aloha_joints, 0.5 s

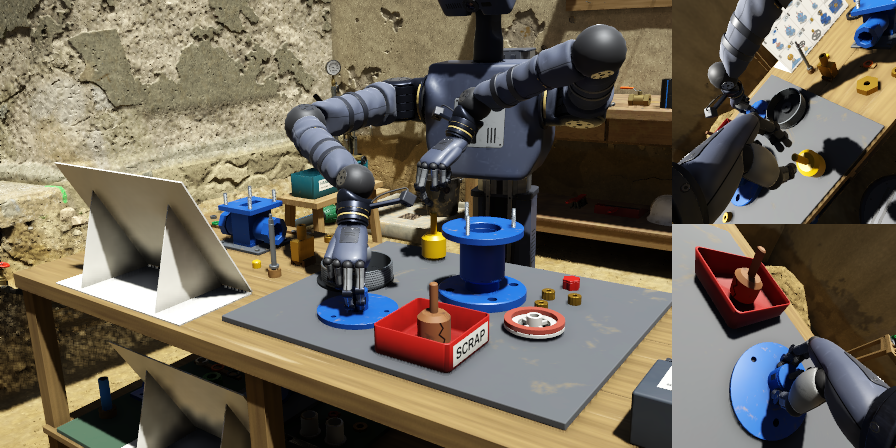R joints 87 19 -103 71 -116 48 -131, 684 -43 38, 1 1 -100, 95 30 1, 30, tips 14 24 124, 23 69 125, 5 70 125, -10 43 56, -22 42 51. L joints 114 17 -105 138 61 -72 102, 340 -27 148, 0 0 -100, -88 47 0, 25, tips 15 -27 124, 23 -67 126, 6 -67 125, -10 -40 66, -22 -39 60. Torso joints 677. Camera 1776 532 536, -84 -47 -27, -48 88 -5
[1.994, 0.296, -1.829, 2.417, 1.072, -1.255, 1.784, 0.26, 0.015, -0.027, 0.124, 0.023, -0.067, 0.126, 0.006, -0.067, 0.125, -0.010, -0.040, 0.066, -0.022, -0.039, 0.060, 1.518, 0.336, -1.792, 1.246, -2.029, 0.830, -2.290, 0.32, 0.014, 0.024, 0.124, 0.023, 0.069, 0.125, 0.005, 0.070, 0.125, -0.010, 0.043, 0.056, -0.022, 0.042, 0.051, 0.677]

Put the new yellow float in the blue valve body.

[1.927, 0.265, -1.887, 2.430, 0.963, -1.277, 1.844, 0.25, 0.015, -0.027, 0.124, 0.023, -0.067, 0.126, 0.006, -0.067, 0.125, -0.010, -0.040, 0.066, -0.021, -0.039, 0.060, 1.518, 0.335, -1.792, 1.244, -2.026, 0.831, -2.293, 0.16, 0.018, 0.064, 0.106, 0.021, 0.049, 0.118, 0.005, 0.048, 0.116, -0.010, 0.043, 0.056, -0.021, 0.042, 0.051, 0.677]
